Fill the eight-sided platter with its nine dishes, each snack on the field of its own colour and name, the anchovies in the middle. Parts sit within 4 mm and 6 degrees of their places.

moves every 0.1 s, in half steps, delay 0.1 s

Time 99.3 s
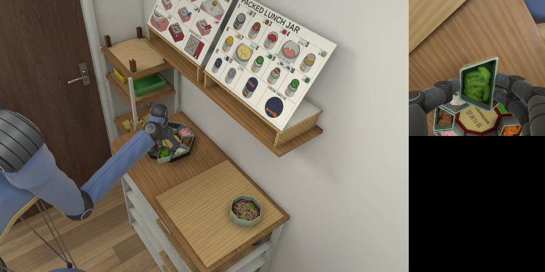C544 R464816554504600505400504502054t500462676i515538678m485538678e387798456

R427498601496440502500e508478557
R437506589494446502500
R447516571494456502500
R466526544496474502500
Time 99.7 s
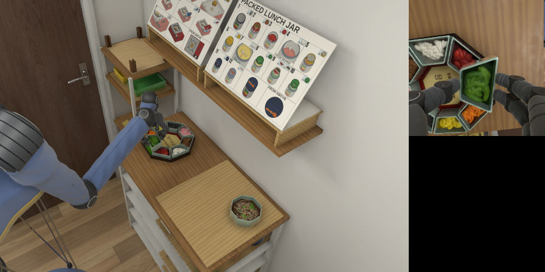C544 R448818577501600500411501455054t500462676i515538678m485538678e389793470

R484528519501488502500
R496518502
hold
hold
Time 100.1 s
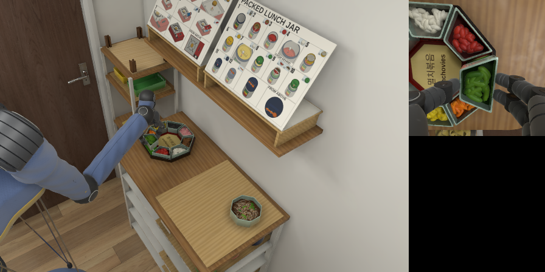C544 R445823581500600500415500447054t500462676i515538678m485538678e389792471

hold
R496504502
R498512501
R497522499
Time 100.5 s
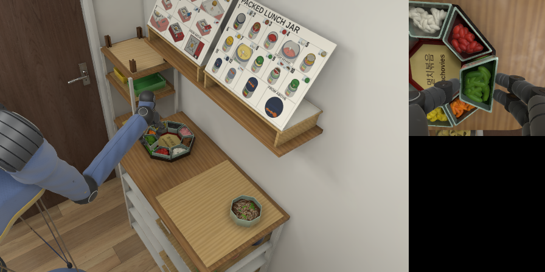C544 R445824581500600500415500447054t500462676i515538678m485538678e389792471

R497526499
R497524499
R498520501
R497514499
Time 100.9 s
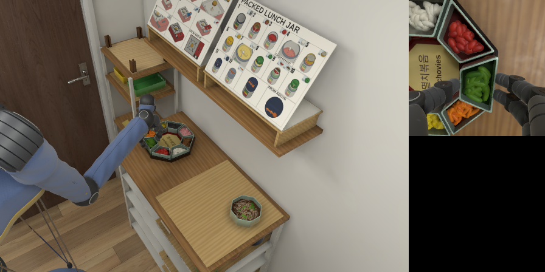C544 R445830581500600500415500448054t500462676i515538678m485538678e390793469

R499508498
R499506498
R498504501
hold
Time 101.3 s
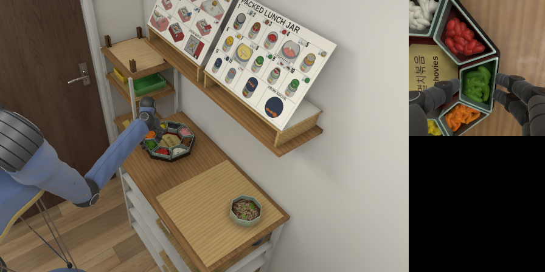C544 R445833581500600500415500448054t500462676i515538678m485538678e391794468

hold
Rt500512497i500490498m500490498
R497496499t500504500i500497500m500497500
Rt500499500i500501500m500501500
R497492499t500498500i500502500m500502500
R497476499t500497500i500503500m500503500
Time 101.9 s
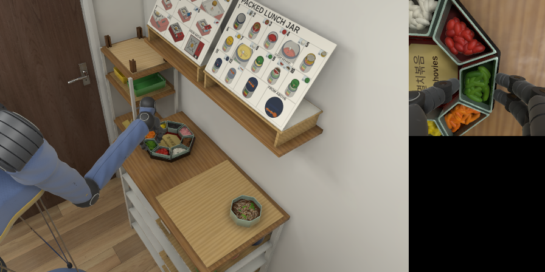C544 R445833581500600500415500447057t500460677i515539678m485539678e391794468

R499454498t500497500i500504500m500504500
R509432490500508500500t500488500i500511500m500511500
R522422476502520499500t500481500i500519500m500519500
R549442452507540497500t500475500i500525500m500525500
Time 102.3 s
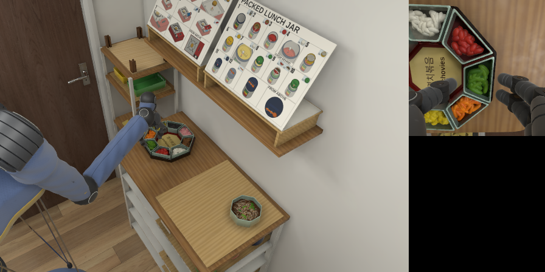C544 R447822580500600501413500451072t500452677i515547678m485547678e389793470

R569472432514556497500t500475500i500527500m500527500
R581486423521564493500t500472500i500525500m500522500
R577488425528562490500t500479500i500522499m500517500
R572486427535558490500m500513500
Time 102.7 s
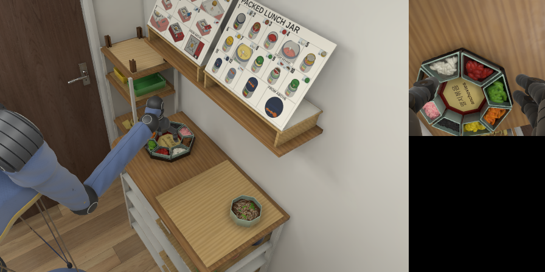C544 R464816564508599515400508496143t500415677i515582679m485580679e391798455

R568486429539556488500t500495500m500509500
R567484431541554490500t500497499
R569486432542554491500
R573486431540554492500t500499500
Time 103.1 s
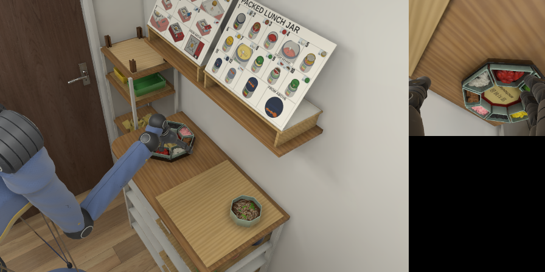C544 R478813552522591534407510534153t500410677i515589678m485589678e390803438

R574488428541554494500
R579490424539556499500e478506425
R581492423536558504500t500501500
R587496423529560512500
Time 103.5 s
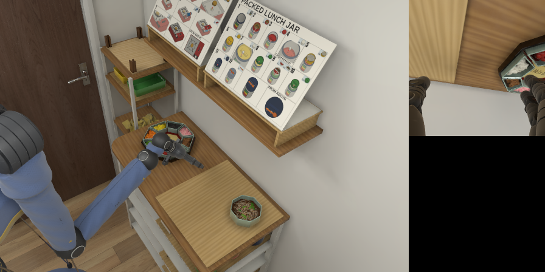C544 R498810534542578546433493574153t500410677i515589678m485589679e384805418

R589498422521560519500
R590502424513560527500
R589506427506560534500
R586508430501558539500
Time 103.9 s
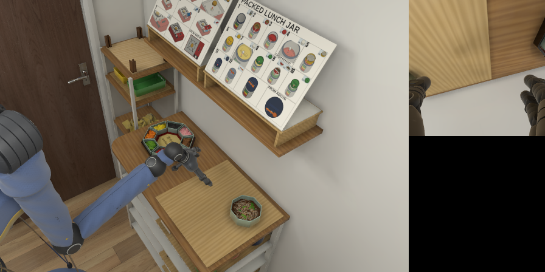C544 R515811519545581537468475592153t500410677i515589678m485589679e385805423

R579508435495554541500
R577508436492554542500
R578506438490554543500
R576508438489554541500
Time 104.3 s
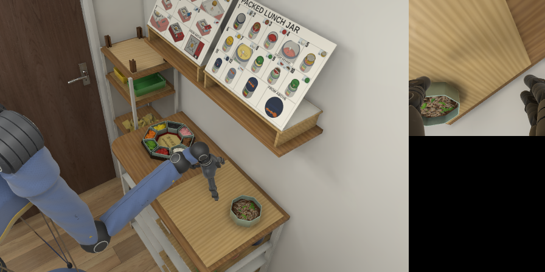C544 R532814505531593519516475596153t500410677i515589678m485589679e410802424

R576508438490556539500e632456504
R577508436490558534500
R580504432491560530500
R575502435494556522500
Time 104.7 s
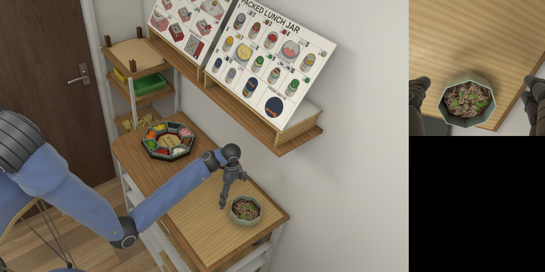C544 R551817489506600503564494577153t500410677i515589678m485589679e443791424

R565502443496550512500
R543506458498536505500
R526508474498522501500
R510506487499510498500
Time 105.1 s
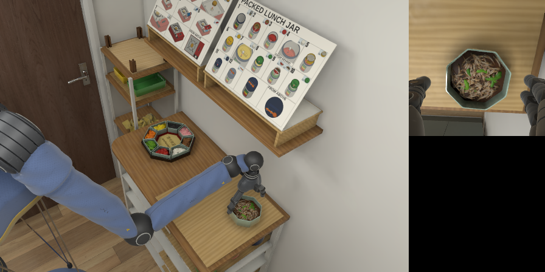C544 R562819480500600500583500556153t500410677i515589678m485589679e452786424

hold
hold
hold
R497512499
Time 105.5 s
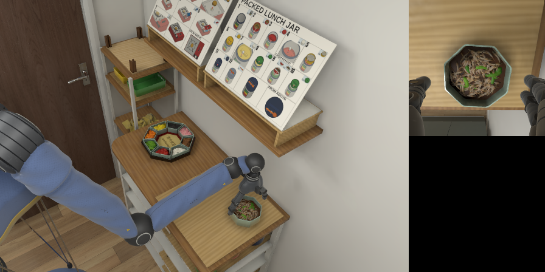C544 R563819479500600500584500554153t500410677i515589678m485589679e452786423

R499526498500500500500
R499534498
R499532498500500500500
R497524499
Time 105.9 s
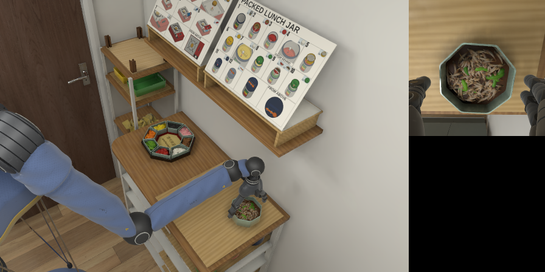C544 R563826479500600500584500555153t500410677i515589678m485589679e450787425

R497512499
R497502499
hold
hold
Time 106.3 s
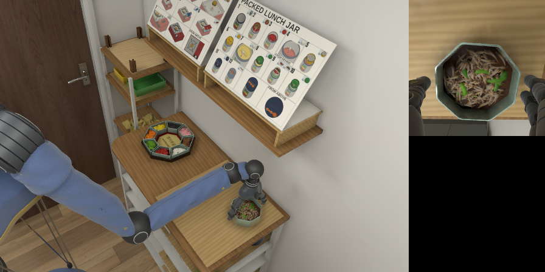C544 R563829479500600500584500555153t500410677i515589678m485589679e449787426

hold
Rt500508500i500491500m500493499
Rt500512500i500487500m500489499
Rt500511500i500488500m500490499
Rt500508500i500495500m500496500
Rt500503500i500499500
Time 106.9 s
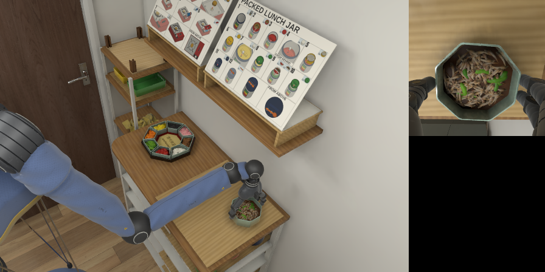C544 R563829479500600500584500555134t500421677i515577678m485578678e449787426

Rt500506503i500490502m500491502
Rt500518504i500480503m500480503
Rt500529504i500472503m500473503
R497486499500500500500i500475503m500477503
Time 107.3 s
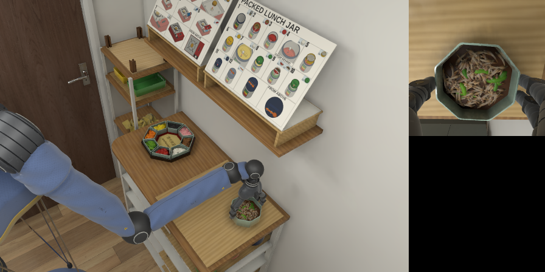C544 R563829479500600500584500555131t500422678i515575678m485575679e449787426

R497468499t500531502i500474501m500476501
R489448509t500530502i500476501m500478501
R474434526t500528502i500477501m500479501
R454444551t500526503i500479502m500480502
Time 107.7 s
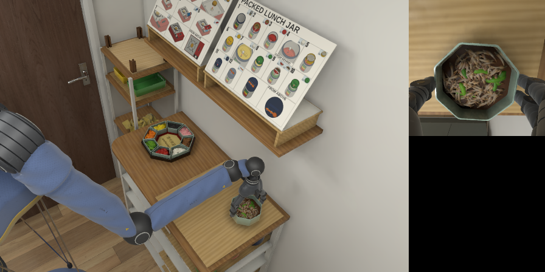C544 R562822480500600500584500555130t500422678i515574678m485574679e451786424

R434470575t500522503i500481502m500483502e496500512
R420492589t500519503i500483502m500485502
R420496594t500518503i500485502m500487502
R420494594t500516502i500486501m500488501
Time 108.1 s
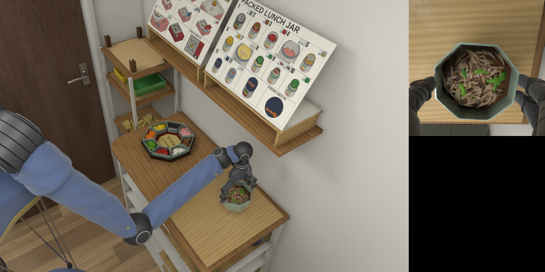C544 R550817494500600499584500554130t500421678i515574678m485574678e449787425

R422494593t500515502i500487501m500489501
R419496592
R420494594t500514502i500488501m500490501
R420494594503502501500t500513502i500489502m500491501
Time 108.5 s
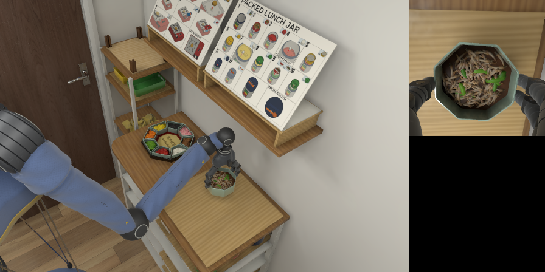C544 R533817514500600499584500554131t500421677i515574678m485574678e445789431

R420494594t500512502i500490502m500492501
R421496591t500511502i500491502m500493501
R422494593
R422492593
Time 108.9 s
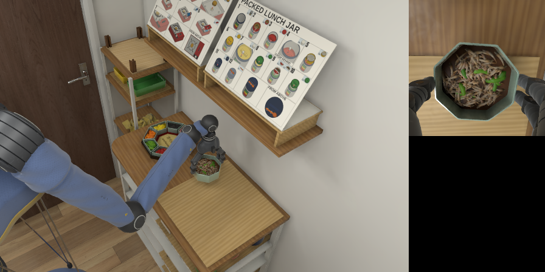C544 R515817537500600499584500554131t500421677i515574678m485574678e441789442

R419494592t500512502
R419494592
R419494592t500513502i500490501m500491501
R419494592e481486564
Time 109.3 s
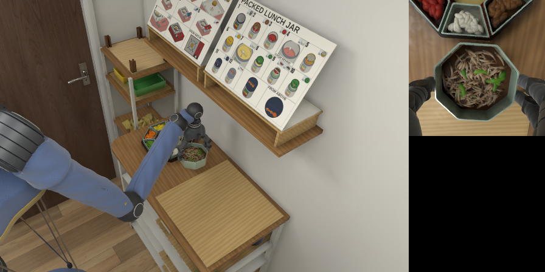C544 R498817557500600499584500554131t500421677i515575678m485574678e437787454

R420494594
R422494593
R421494591t500511502m500491502
R423494586
